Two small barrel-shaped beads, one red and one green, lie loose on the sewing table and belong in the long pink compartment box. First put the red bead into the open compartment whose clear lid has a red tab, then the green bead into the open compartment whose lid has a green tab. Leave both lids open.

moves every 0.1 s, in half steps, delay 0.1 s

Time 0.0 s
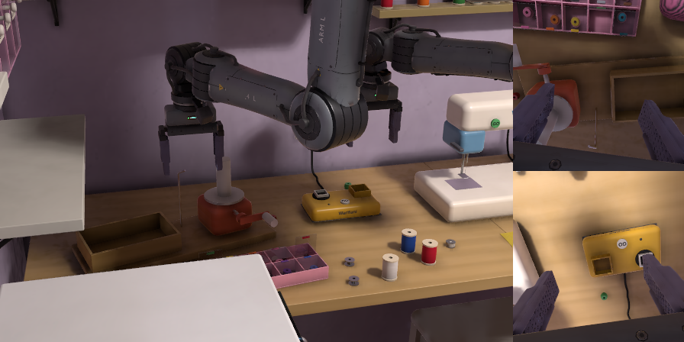C523 R563638614500600500402500479094e626577550 L467635571500600500402500479094e526584502

hold
B503498500
B510491500
B519482500
B528474500
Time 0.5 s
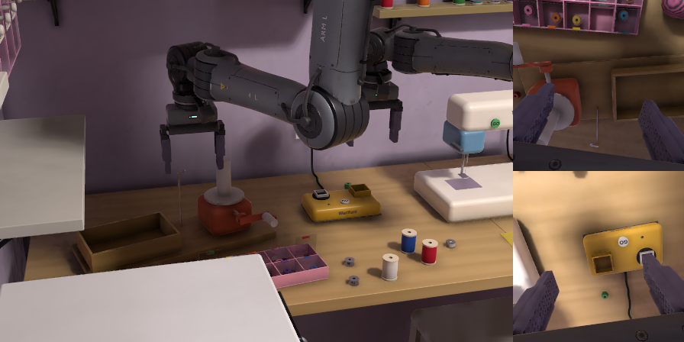C523 R566639618500600500402500479094e629577554 L469635575500600500402500479094e529584507

B535467500
B541462500
B544459500
B546457500
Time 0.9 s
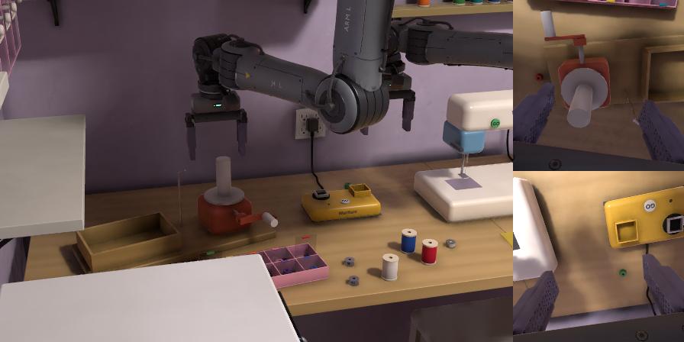C523 R578638639500600500402500479094e641577575 L482635596500600500402500479094e541584527

B545458500
B542461501
B537466501
B530472500
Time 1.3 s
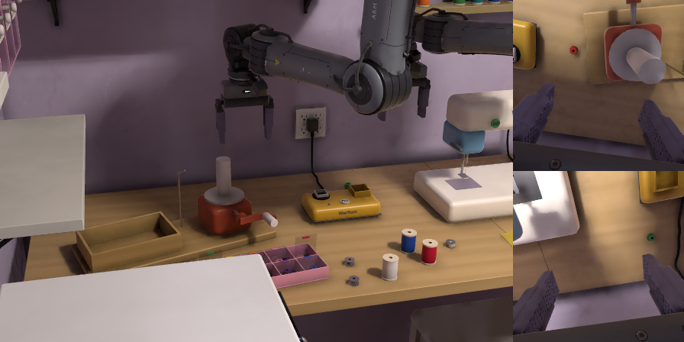C523 R593638664500600500402500479094e654577597 L497635620500600500402500479094e554584549

B522480500
B513488500
hold
hold
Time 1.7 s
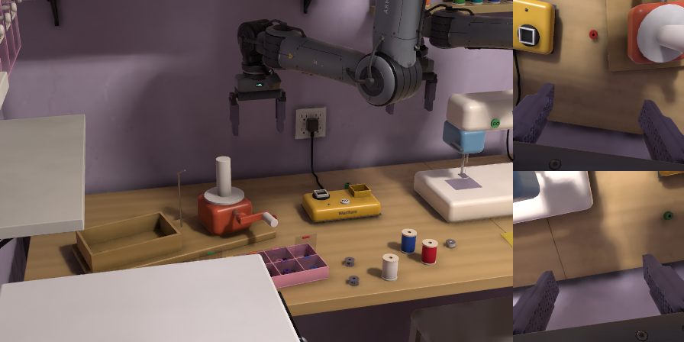C523 R596638670500600500402500479094e659577605 L500635626500600500402500479094e559584557

hold
hold
hold
hold
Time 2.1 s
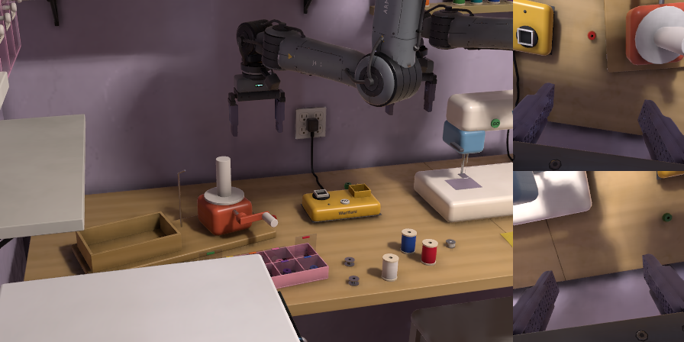C523 R596638669500600500402500479094e659577604 L500635625500600500402500479094e559584557

hold
L504510494500500500460
L511522486500498500460
L521542474500492500460
L527562464500488500500
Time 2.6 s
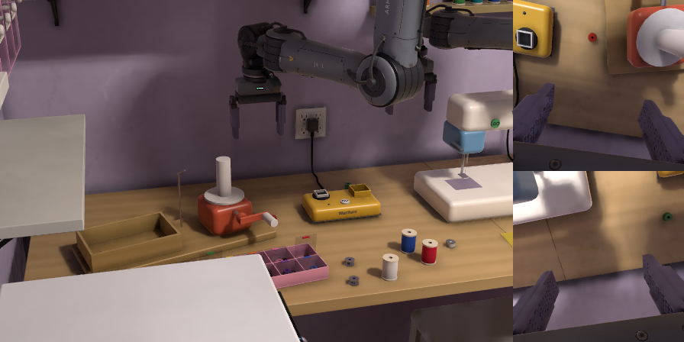C523 R596638669500600500402500479094e659577604 L502640622500600500403500476081e561584554

L528578462500484500460
L525590465500482500465
L519596475500482500500
L513598485500484500500
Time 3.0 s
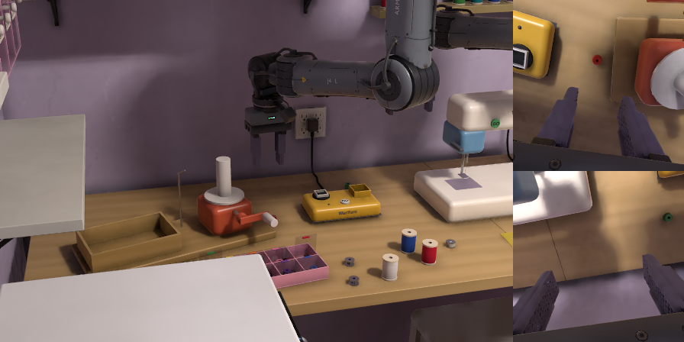C523 R596638669500600500402500479094e659577604 L507657615500600500406500466032e566584549

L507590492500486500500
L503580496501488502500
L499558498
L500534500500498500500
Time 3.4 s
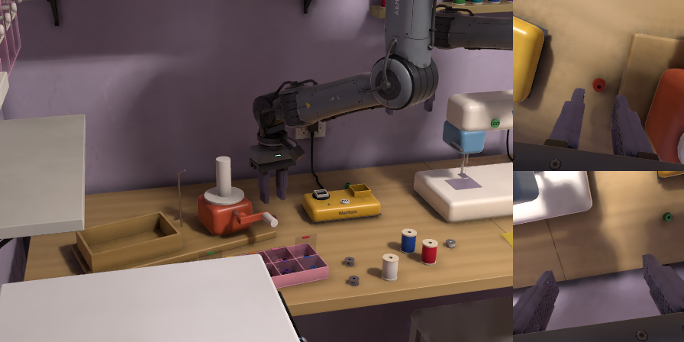C523 R596638669500600500402500479094e659577604 L508676614500600500410500457032e564584553

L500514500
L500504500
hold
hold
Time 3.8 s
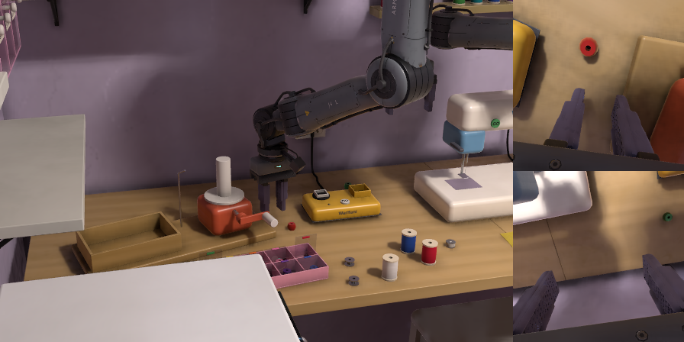C523 R596638669500600500402500479094e659577604 L508680614500600500410500456032e564584554

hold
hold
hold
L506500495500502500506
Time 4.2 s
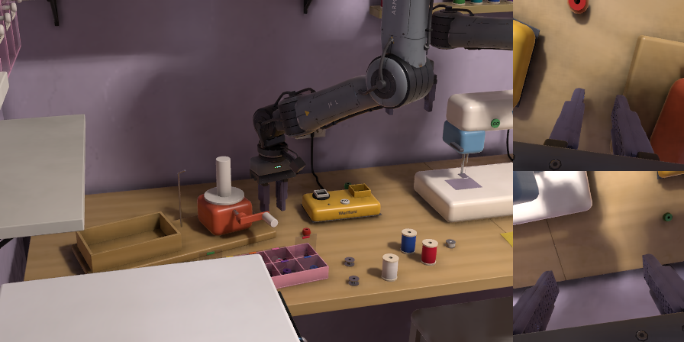C523 R596638669500600500402500479094e659577604 L508679614500600500410500456032e564584554

L515500486
L531500472500508500500
L543500461500514500500
L550500456500516500500
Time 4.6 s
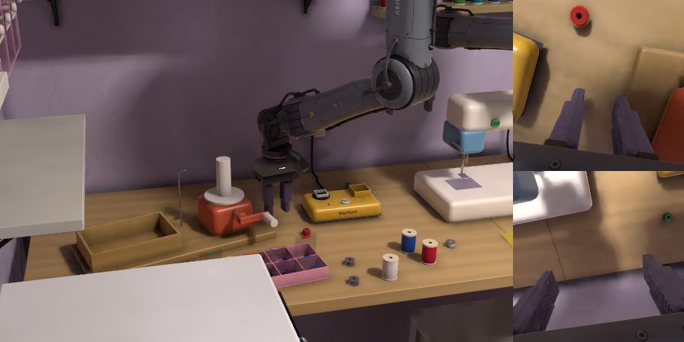C523 R596638669500600500402500479094e659577604 L513679609500600500408500460032e568584548

L547500459502514499500
L534500470502510499500
L520500481
L508500494
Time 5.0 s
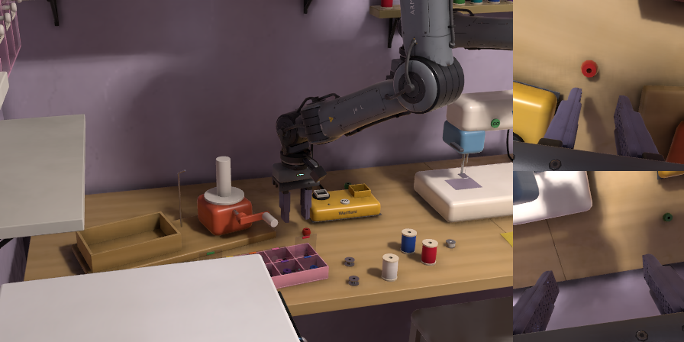C523 R596638669500600500402500479094e659577604 L522679601500600500405500469038e574582540

hold
hold
hold
L505502496
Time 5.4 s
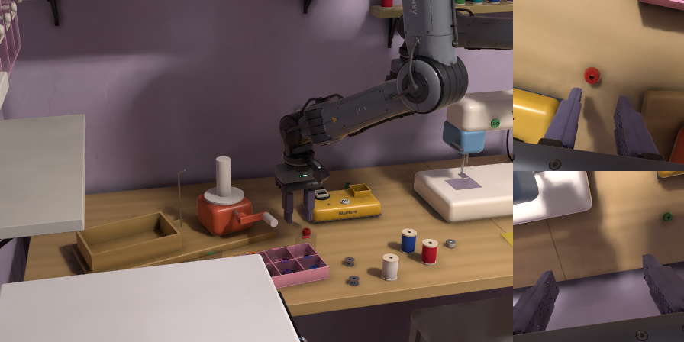C523 R596638669500600500402500479094e659577604 L522679601500600500405500469038e575582540

L511504490
L519512484
L522518480498500501500
L515520486
